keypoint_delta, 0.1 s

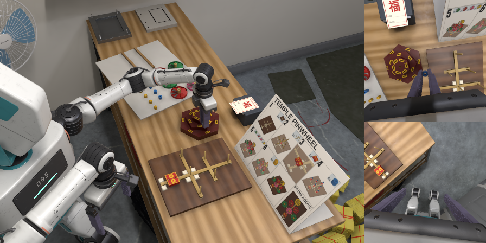R -206 924 511, 0 100 0, -44 0 -90, 128. L 88 1035 973, 6 100 2, 37 0 -93, 17. Base. Camera 1160, 0 73 69, 100 0 0

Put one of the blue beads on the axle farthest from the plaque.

R500500500500500500500500500 L532500456496500516508500484 B500500500
